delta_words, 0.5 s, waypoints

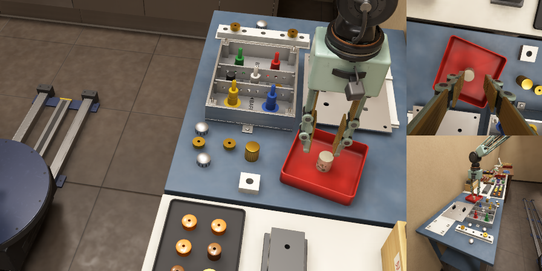R 248 705 624, 0 100 0, -99 0 17, 46. Camera 782, 1 74 67, 100 -1 0

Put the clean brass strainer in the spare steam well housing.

R left 125 up 15 away 24 tipaway 0
